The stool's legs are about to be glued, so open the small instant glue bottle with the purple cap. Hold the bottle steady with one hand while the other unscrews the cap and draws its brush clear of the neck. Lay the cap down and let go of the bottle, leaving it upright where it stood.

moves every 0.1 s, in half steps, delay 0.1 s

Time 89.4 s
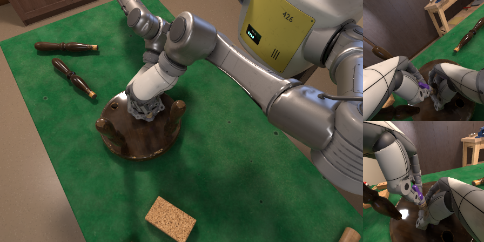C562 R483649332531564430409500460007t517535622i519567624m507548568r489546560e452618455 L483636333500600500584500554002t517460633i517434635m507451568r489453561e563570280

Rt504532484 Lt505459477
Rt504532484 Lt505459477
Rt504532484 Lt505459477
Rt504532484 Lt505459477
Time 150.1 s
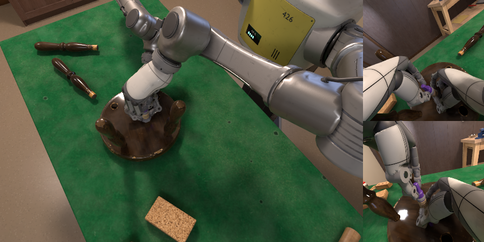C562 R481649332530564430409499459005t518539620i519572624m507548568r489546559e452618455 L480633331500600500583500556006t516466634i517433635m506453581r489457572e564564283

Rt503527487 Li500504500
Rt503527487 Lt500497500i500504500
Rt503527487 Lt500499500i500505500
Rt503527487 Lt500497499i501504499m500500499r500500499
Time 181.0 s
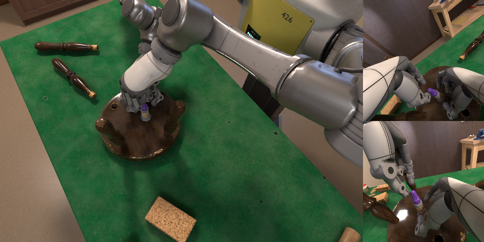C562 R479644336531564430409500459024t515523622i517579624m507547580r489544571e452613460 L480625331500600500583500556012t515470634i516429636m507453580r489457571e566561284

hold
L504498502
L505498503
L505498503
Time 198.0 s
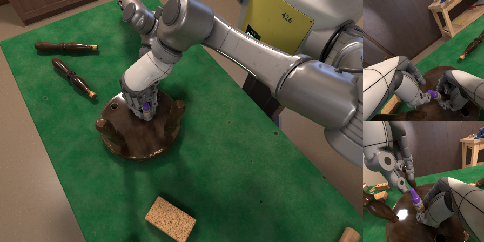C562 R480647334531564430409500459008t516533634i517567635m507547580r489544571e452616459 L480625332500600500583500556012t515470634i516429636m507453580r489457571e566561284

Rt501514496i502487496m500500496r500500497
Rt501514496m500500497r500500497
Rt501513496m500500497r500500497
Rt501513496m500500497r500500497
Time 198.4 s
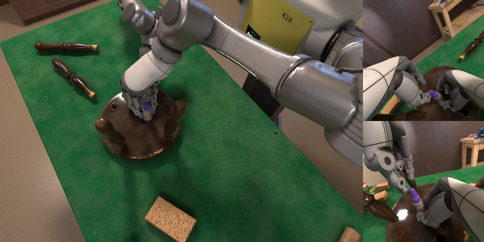C562 R480647334531564430409500459007t516534634i517566635m507547575r489544567e452616459 L480625332500600500583500556012t515470634i516429636m507453580r489457571e566561284

Rt501513496m500500497r500501497
Rt501513496m500500497r500501497
Rt501513496m500500497r500501497
R503502499t501513496m500500497
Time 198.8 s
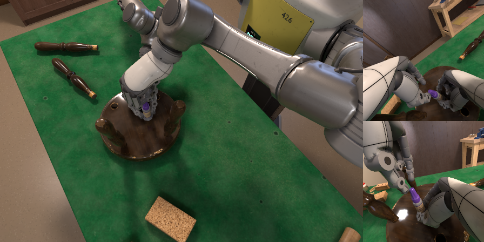C562 R480647334531564430409500459007t516534634i517566635m507548572r489545563e452616459 L480625332500600500583500556012t515470634i516429636m507453580r489457571e566561284

R503510499t501513496m500500497r500501498
R502516501t501513496m500501498
R504516502t501513496r500501499
Rt501512497
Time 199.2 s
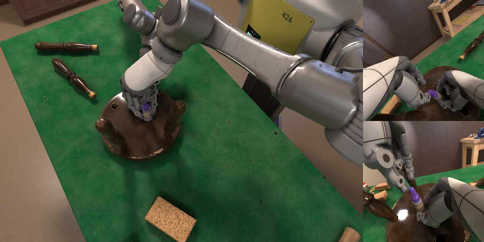C562 R480648334531564429409499459006t516535633i517567635m507548568r489546560e452617459 L480625332500600500583500556012t515470634i516429636m507453580r489457571e566561284

Rt501511497
Rt501511497i502486496
Rt501518494i503479492r500500501
Rt503533486i506466484m500500501
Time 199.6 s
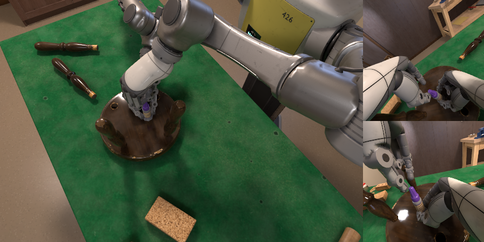C562 R480648335531564429409500459006t516535633i517567635m507548568r489546560e452617459 L480625332500600500583500556012t515470634i516429636m507453580r489457571e566561284

Rt505542478i509457475
Rt505542478
Rt506542478m500500499
Rt505541478r500500499
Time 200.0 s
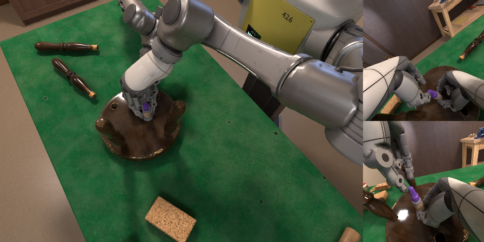C562 R480648335531564429409500459004t516537633i517566635m507548569r489546561e452617459 L480625332500600500583500556012t515470634i516429636m507453580r489457571e566561284

Rt505540478i509457474
Rt505540478
Rt505540478
Rt505540478 L503500499500502500500
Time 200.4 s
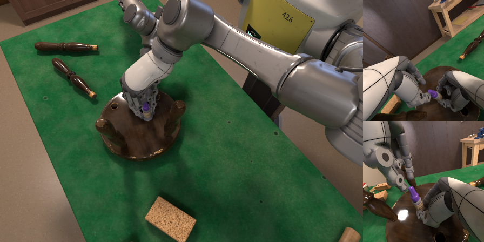C562 R480648335531564429409499459004t517537633i517567635m507548568r489546560e452617459 L480625332500600500583500556012t515470634i516429636m507453580r489457571e566561284

R502516496t505540478 L502504501500508500500
R502518496t505540478i509456474 L503508504500516500500
R502520496t505540478 L504512502500522500500
Rt505540478 L504516502500528500500
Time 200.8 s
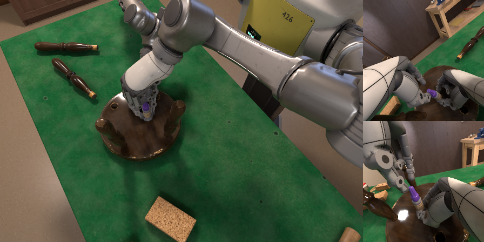C562 R480648335531563429409499459004t517538633i517567635m507548568r489546560e452618459 L481626333500600499587500549012t515470634i516429636m507453580r489457571e567563282

Rt505540478i509456475 L502518501502528501500
Rt505540478 L501518498502526501500
Rt505540478 L501514498502524501500
Rt505540478 L501514498500518500500
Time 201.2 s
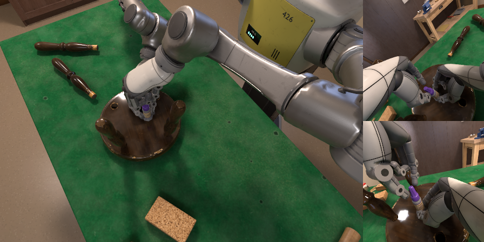C562 R480648335531563429409499459004t517538632i517567635m507548568r489546560e452618459 L481630333500600500595500532012t515470634i516429636m507453580r489457571e570567278

Rt505540478 L501514498500512500500
Rt505540478 L501514498
Rt505540478
Rt505540478 L501504498
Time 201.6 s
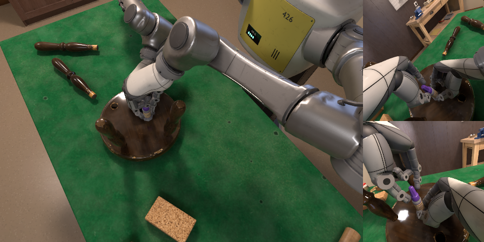C562 R480648335531563429409499459004t517538632i517567635m507548568r489546560e452618459 L481632333500600499597500524012t515470634i516429636m507453580r489457571e570569277

Rt505540478
Rt505540478
Rt505540478
Rt505540478
Rt505540478 L499500497
Rt505540478 L497500496
Rt505540478
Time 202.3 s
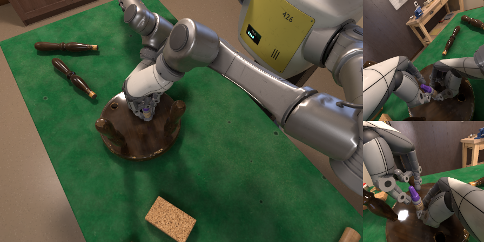C562 R480648335531563429409499459004t517538632i517567635m507548568r489546560e452618459 L481633333500600500597500525012t515470634i516429636m507453580r489457571e570570277

Rt505540478
Rt505540478
Rt505540478 Li500501500
Rt505540478 Lt500497500i500504500
Rt505540478 Lt500496500i500505500
Rt505540478 Li500506500
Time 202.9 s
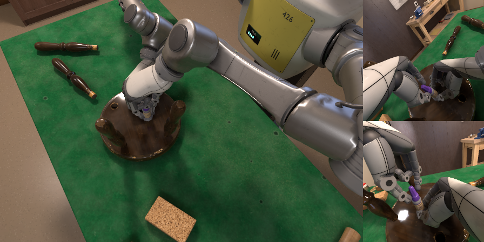C562 R480648335531563429409499459004t517538632i517567635m507548568r489546560e452618459 L480633333500600500597500525008t516467634i516432636m507453580r489457571e570570277

Rt505540478 Lt501496500i501506500
Rt505540478 Li501506500
Rt505540478 Lt501496500i501506500
Rt505540478 Lt500499500i500503499
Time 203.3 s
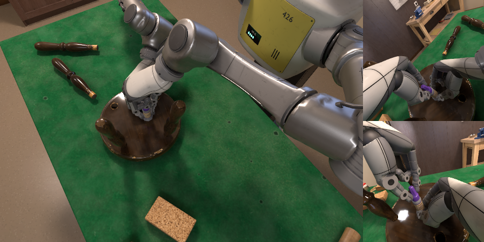C562 R480648335531563429409499459004t517538632i517567635m507548568r489546560e452618459 L480633333500600500597500525003t516465634i517437636m507453580r489457571e570570277

Rt505540478 Lt500494498i501507497m500500499r500500499
Rt505540478 Lt501488496i502512495m500500496r500500497
Rt505540478 Lt501486495i502514495
Rt505540478 Lt501486496m500500496r500500497
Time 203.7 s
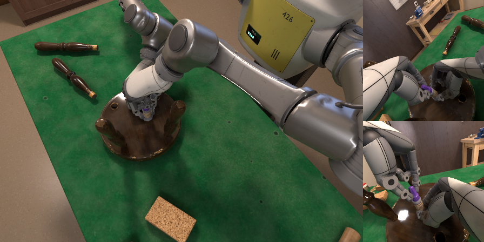C562 R480648335531563429409499459004t517538632i517567635m507548568r489546560e452618459 L480633332500600500597500525001t516464634i517439635m507453577r489457569e570570277

Rt505540478 Lt501487496m500500497r500500497
Rt505540478 Lt501487496m500500497r500500497
Rt505540478 Lt501487496m500500497r500500497
Rt505540478 Lt501487496m500500497r500499497
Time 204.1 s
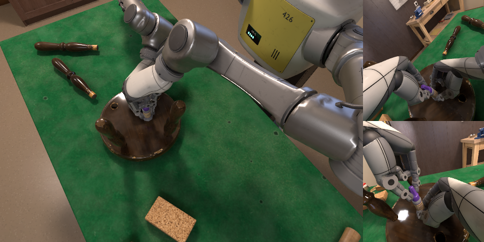C562 R480648335531563429409499459004t517538632i517567635m507548568r489546560e452618459 L480633332500600500597500525001t516464634i517439635m507453573r489457565e570570277

Rt505540478 Lt501487496m500500497r500499497
Rt505540478 Lt501485495i503515494m500500497
Rt505540478 Lt503472489i505527487m500499498r500498499
Rt505540478 Lt505459478i509540475
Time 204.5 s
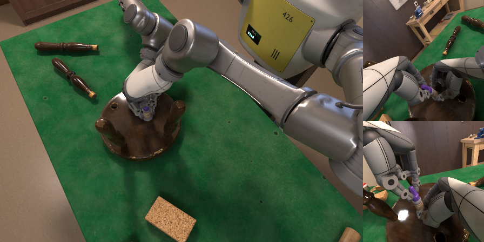C562 R480648335531563429409499459004t517538632i517567635m507548568r489546560e452618459 L480633332500600500597500525001t516463634i518439635m507453569r489455562e570570277

Rt505540478 Lt506456475i509542472r500499499
Rt505540478 Lt506456475i509543472m500499499
Rt505540478 Lt506457476
Rt505540478 Lt506457476r500499499
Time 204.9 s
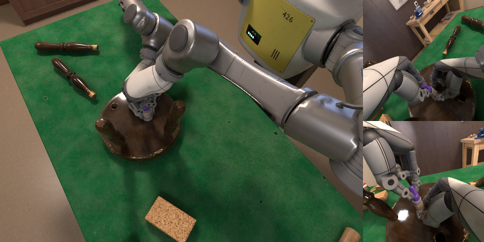C562 R480648335531563429409499459004t517538632i517567635m507548568r489546560e452618459 L481633332500600500597501525000t517462633i518439635m507451568r489454561e570570277

Rt505540478 Lt506457476
Rt505540478 Lt506457476
Rt505540478 Lt506457476
Rt505540478 L500506500t506457476m500500499
Rt505540478 L502514501t506457476
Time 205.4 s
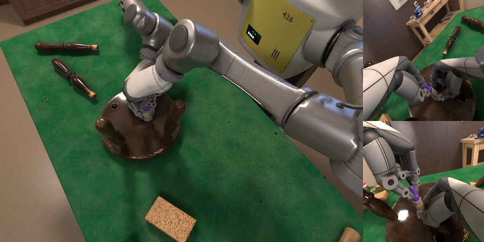C562 R480648335531563429409499459004t517538632i517567635m507548568r489546560e452618459 L481633332499600500597501525000t517462633i518439635m507451568r489453560e570570276

Rt505540478 L502522501501500498500t506457476e496506498
Rt505540478 L503528499t506457476
R500520496t505540478 L503530499t506457476
Rt505540478 L502530501t506457476
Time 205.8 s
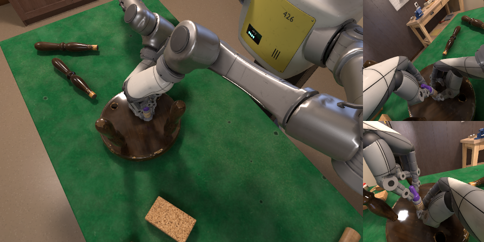C562 R480648335531563429409499459004t517538632i517567635m507548568r489546560e452618459 L481634332499600500597502524000t517461633i517439635m507451568r489453560e570570276

Rt505540478 Lt506458476
Rt505540478 Lt506458476
Rt505540478 Lt506458476
Rt505540478 L503530499502490496500t506458476
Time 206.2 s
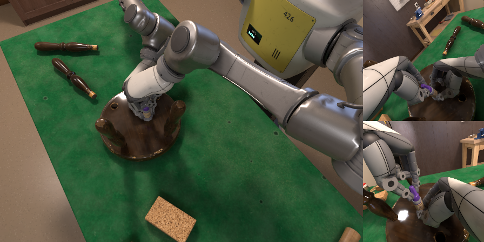C562 R480648335531563429409499459004t517538632i517567635m507548568r489546560e452618459 L481634332498600500597502524000t517461633i517439635m507451568r489453560e570570276

Rt505540478 L503530499502474496500t506458476
Rt505540478 L502530501500464496500t506458476
Rt505540478 L502530501500460496500t506458476
Rt505540478 L503530499500460496500t506458476
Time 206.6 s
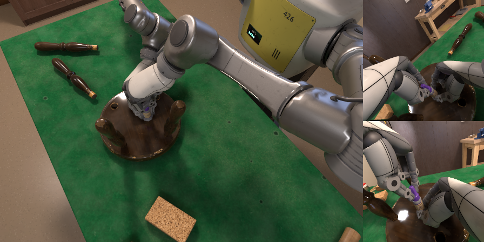C562 R480648335531563429409499459004t517538632i517567635m507548568r489546560e452618459 L481634332498600500589502545000t517461633i518439635m507451567r489453560e566569279

Rt505540478 L503530499500460496500t506458476
Rt505540478 L503530499500470496500t506458476
Rt505540478 Lt506457476
Rt505540478 Lt506457476
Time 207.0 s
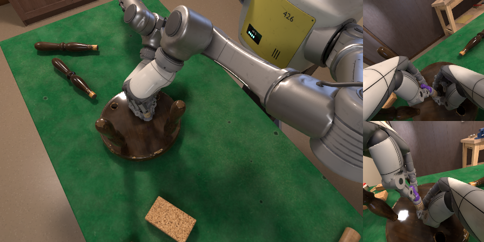C562 R480648335531563429409499459004t517538632i517567635m507548568r489546560e452618459 L481634332498600500580502561000t517461633i519439635m507451567r489453560e562567282

Rt505540478 Lt506457476
Rt505540478 Lt506457476
Rt505540478 L503530499502486496500t506457476e481502511
Rt505540478 L503530499502470496500t506457476
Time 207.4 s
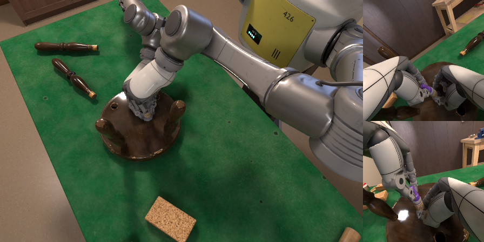C562 R480648335531563429409499459004t517538632i517567635m507548568r489546560e452618459 L481634332498600500578502563000t517461633i519439635m507451567r489453560e562567283

Rt505540478 L502530501500462496500t506457476
Rt505540478 L502530501500460496500t506457476
Rt505539478 L502530501500468496500t506457476
Rt505539478 Lt506457476
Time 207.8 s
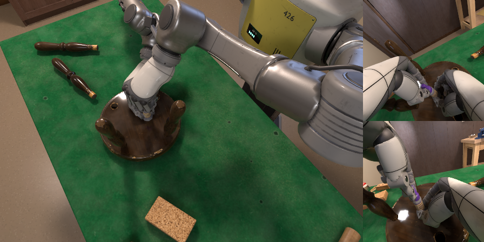C562 R480648335531563429409499459003t517538632i517568635m507548568r489546560e452618459 L481634332498600500561501579000t517461633i519440635m507451567r489453560e557565288

R501520494t505539478 Lt506457476i508543472
Rt505539479 Lt506457476
Rt505539479 Lt506457476
Rt505539479 L500530500502490496500t506457476
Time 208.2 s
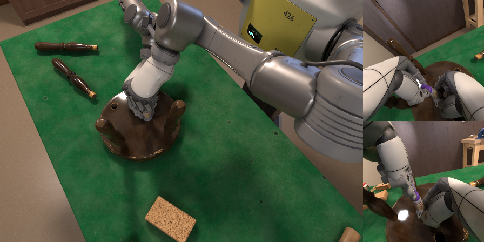C562 R480648335531563429409499459003t517539632i518568635m507548568r489546560e452618459 L481634332498600499560502580000t517461633i519440635m507451567r489453560e556565288

Rt505539479 L500530500502480496500t506457476
Rt505539479 L500530500502474496500t506457476
Rt505539478 L499530502502472496500t506457476
Rt505539478 L500530500502480496500t506457476
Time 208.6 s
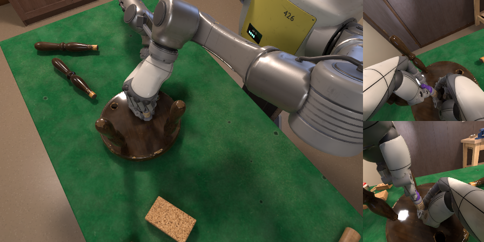C562 R480648335531563429409499459003t517539632i518568635m507548568r489546560e452618459 L481634332498600500548501588000t517461633i519440635m507451567r489453560e554564291

R500520496t505539479 Lt506457476
Rt505539479 Lt506457476
Rt505539479 L503530499500496496500t506457476
Rt505539479 Lt506457476
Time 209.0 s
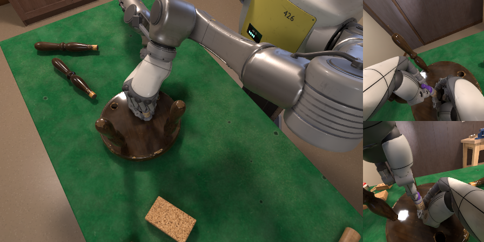C562 R480648335531563429409499459003t517539632i518568635m507548568r489546560e452618459 L481634332498600500545501589000t517461633i519440635m507451567r489453560e553564291

Rt505539479 Lt506457476
Rt505539479i508455474 L503530499502488496500t506457476
Rt505539479 L503530499502476496500t506457476
Rt505539479 L503530499500466496500t506457476e472504526
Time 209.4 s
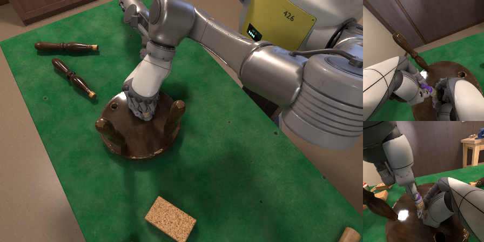C562 R480648335531563429409499459003t517539632i518569635m507548568r489546560e452618459 L481634332498600500538501592000t517461633i519440635m507451567r489453560e552564293

Rt505538479 L503530499500464496500t506457476e470502530
Rt505538479 L503528499502472496500t506457476
Rt505538479 L501528498502484496500t506457476
Rt505538479 Lt506457476
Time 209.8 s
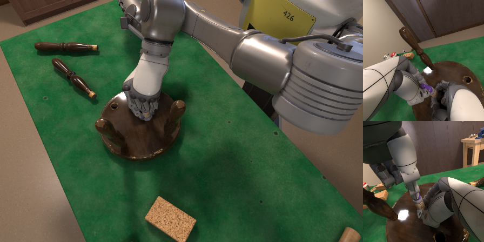C562 R480648335531563429409499459003t517540632i518569635m507548568r489546560e452618459 L481634333498600500522500598000t517461633i519440635m507451567r489453560e549563297

Rt505538479 Lt506457476
Rt505538479 Lt506457476
Rt505538479 L501530498502488496500t506457476
Rt505538479 L501530498502474496500t506457476e480502523
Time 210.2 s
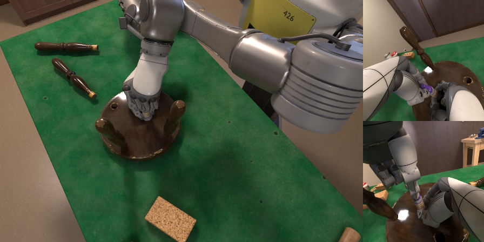C562 R480648335531563429409499459003t517540632i518569635m507548568r489546560e452618459 L481634333499600500520500598000t517462633i519440635m507451567r489453560e549563297

Rt505538479 L503530499502466496500t506457476e477488538
Rt505538479 L501530498500464496500t506457476e478480545
Rt505538479 L501530498500472496500t506457476e481488535
Rt505538479 Lt506457475
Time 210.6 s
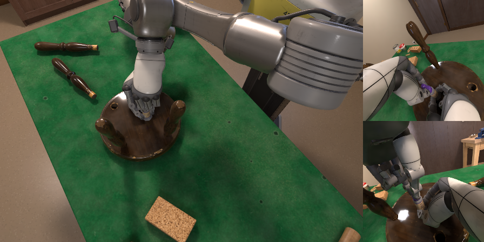C562 R480648335531563429409499459003t517540632i518569635m507548568r489546560e452618459 L481634333499600500500500600000t517461633i518439635m507451567r489453560e547558303

Rt505538479 Lt506457476
Rt505538479 Lt506457476
Rt505538479 Lt506457476
Rt505538479 L502530496501490498500t506457476
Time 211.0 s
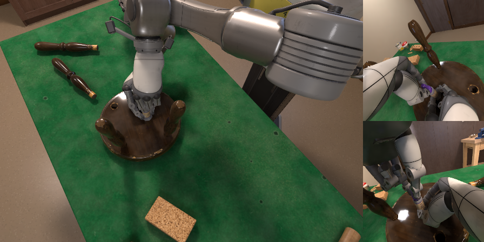C562 R480648335531563429409499459003t517540632i518569635m507548568r489546560e452618459 L481634333499600499497501600000t517461633i518439635m507451567r489453560e546557305

Rt505538479 L502530496501476498500t506457476e482504518
Rt505538479 L502530496502478496500t506457476e483500521
Rt505538479 L502530496502488496500t506457476
Rt505538479 Lt506457476
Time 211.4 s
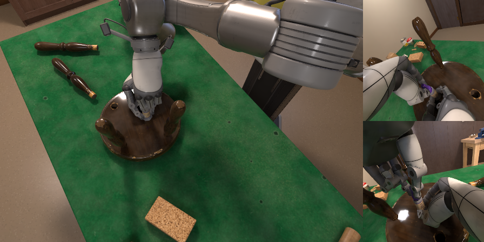C562 R480648335531563429409499459003t517540632i518569635m507548568r489546560e452618459 L481634333499600499485501599000t517461633i518439635m507451567r489453560e545555309

Rt505538479 Lt506457476
Rt505538479 Lt506457476
Rt505538479 L502526496502490496500t506457476e490504511
Rt505538479 L502524496502478496500t506457476e488490530
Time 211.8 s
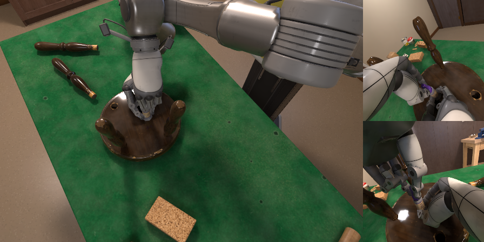C562 R480648335531563429409499459003t517540632i518569635m507548568r489546560e452618459 L481634333499600499482500598000t517461633i518440635m507451567r489453560e544555309

Rt505538479 L502520496502470496500t506457476e486482542
Rt505538479 L502516496501466498500t506457476e487482545
Rt505538479 L504512497501466498500t506457476e488484548
Rt505538479 L504508497501466498500t506457476e488484548
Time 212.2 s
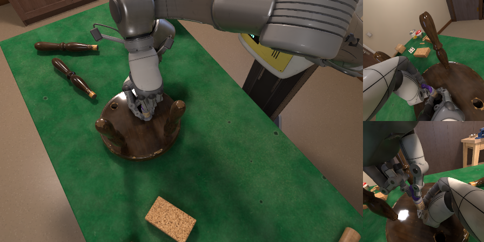C562 R480648335531563429409499459003t517540632i518569635m507548568r489546560e452618459 L481633333499600500461500592000t517461633i518440635m507451567r489453560e543549319

Rt505538479 L502506496501466498500t506457476e488486548
Rt505538479 L502502496501466498500t506457475e489486546
Rt505538479 L504500497500476500500t506457475
Rt505538479 Lt506457475
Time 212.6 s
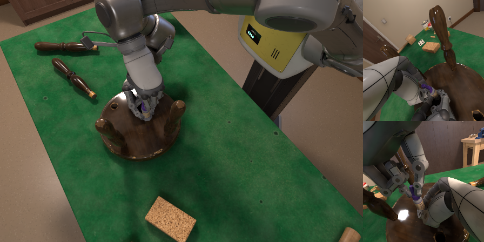C562 R480648335531563429409499459003t517539632i518569635m507548568r489546560e452618459 L481633333500600500442500582000t517461633i518440635m507451567r489453560e542546327

Rt505538479 Lt506457476
Rt505538479 Lt506457476
Rt505538479 Lt505460479i508539476
Rt505538479 Lt502481493i503519492
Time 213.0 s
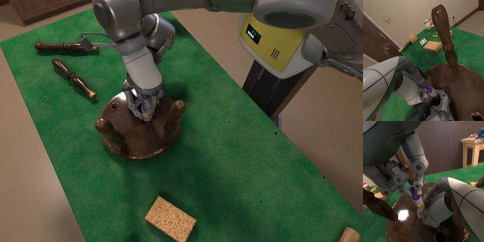C562 R480648335531563429409499459003t517540632i518569635m507548568r489546560e452618459 L481633333500600500442500581000t517462633i518440635m507451567r489453560e542546327

Rt505538479 Lt500500499i500499500
Rt505538479 Lt500500499
Rt505538479 Li500499500
Rt505538479 Lt500499500i500499500
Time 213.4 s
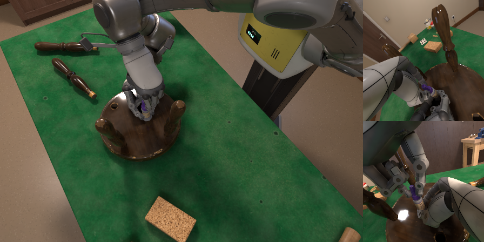C562 R480648335531563429409499459003t517540632i518569635m507548568r489546560e452618459 L482633333500600500442500581004t516465633i518438635m507451567r489453560e542546327

Rt505538479 Lt500500499i500498500
Rt505538479 Lt499504500i499493500m500500502r500501502
Rt505538479 Lt499505500i499492500r500502505
Rt505538479 Lt499505501m500502507r500501506
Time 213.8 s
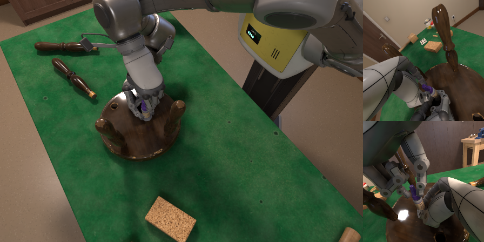C562 R480648335531563429409499459003t517540632i518569635m507548568r489546560e452618459 L482633333500600500441500581010t516468633i517432635m507451569r489454563e542546327

Rt505538479 Lt499502501m499502509r500501506
Rt505538479 L502500496500530500500t500500501r500501505
Rt505538479 L500502496500572500500m499499504r500502504e529478476
Rt505538479 L501500498500600500500m500500502r500501503
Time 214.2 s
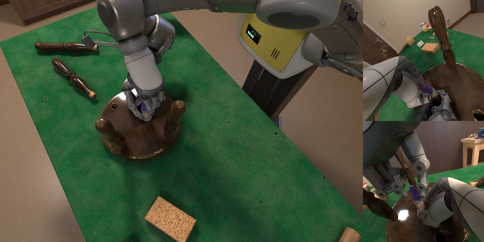C562 R480648335531563429409499459003t517540632i518569635m507548568r489546560e452618459 L481634333500600500461500592013t515470634i517429635m506453578r489456570e544544325

Rt505538479 L503500499500610500500m500500502
Rt505538479 L503500499502610501500m500500502
Rt505538479 L501500498502610501500e565496416
Rt505538479 L501500498502610501500
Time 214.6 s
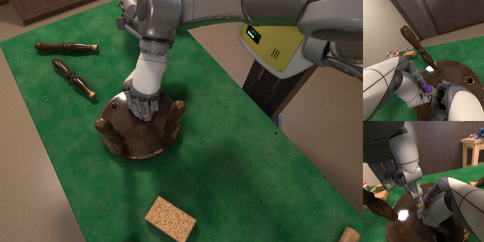C562 R480648335531563429409499459003t517540632i518569635m507548568r489546560e452618459 L481633333501600500537500593012t515470634i517429635m507453580r489456571e556541311

Rt505538479 L503500499502610501500
Rt505538479 L503502499504610502500e572534402
Rt505538479 L501502498504608502500
Rt505538479 L502500496502578501500
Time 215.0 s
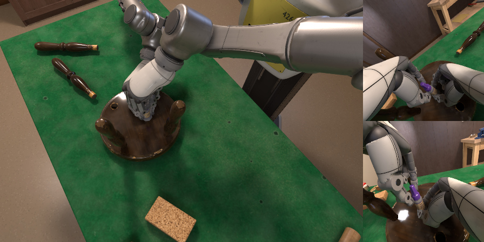C562 R480648335531563429409499459003t517540632i518569635m507548568r489546560e452618459 L482633333501600499592499540013t515470634i517429635m507453580r489456571e569546292

Rt505538479 L502500496501538503500i499501501
Rt505538479 L500500500
Rt505538479
Rt505538479
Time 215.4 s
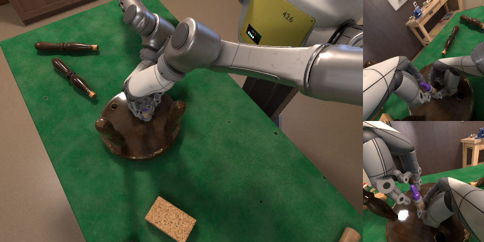C562 R480648334531563429409499459003t517540632i518569635m507548568r489546560e452618459 L482633333500600499597500524013t515470634i516428636m507453580r489456571e573549288

Rt505538479 L496498498i500502499
Rt505538479 L490496497t500499500i500504499
Rt505538479 L489496499t501495500i500503500
Rt505538479 L494498499t501494500i500501500
